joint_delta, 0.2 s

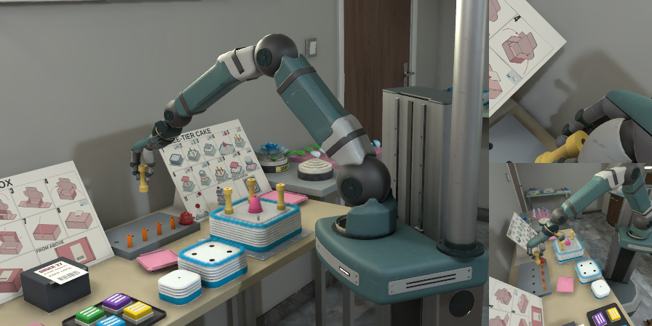R joints 54 33 89 13 0, 470 -543 975, 9 -12 -99, 58 -80 15, 10, tips 15 33 125, 24 60 125, 7 57 126. Torso joints 569. Base. Camera 622 1074 1413, -26 -93 -25, -96 28 -5

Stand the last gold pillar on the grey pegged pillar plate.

R524432610463499490t500505499i500499500m500497499 B500500500
